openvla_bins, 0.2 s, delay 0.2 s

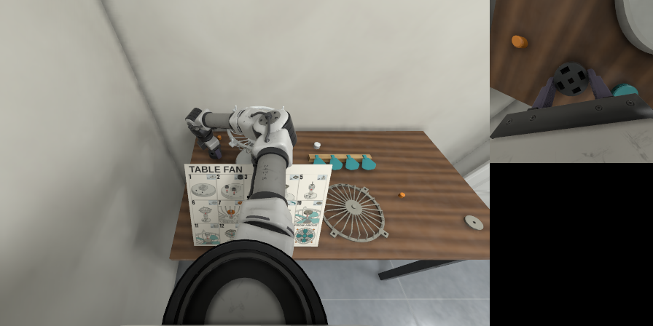R -142 -53 905, 16 49 86, 67 58 -46, 60. Base. Head 0 52. Camera 696, 0 -62 -78

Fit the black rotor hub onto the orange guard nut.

128 122 119 128 128 128 112 128 128 128 128 128
